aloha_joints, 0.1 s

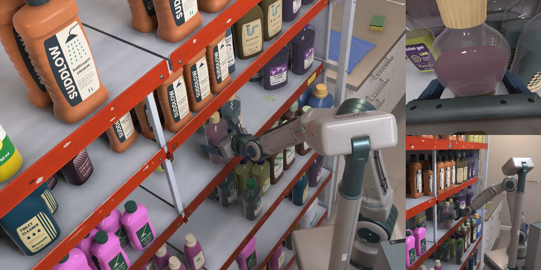R joints -55 9 -3 127 27 -25 160, 440 427 1189, 70 60 -39, 65 -76 0, 96. Torso joints 582. Camera -696 440 2370, 70 1 -71, -10 -99 -12
[-0.961, 0.162, -0.046, 2.211, 0.469, -0.433, 2.796, 0.87, 0.582]

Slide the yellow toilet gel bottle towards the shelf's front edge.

[-0.989, 0.091, -0.040, 2.286, 0.540, -0.442, 2.740, 0.87, 0.582]
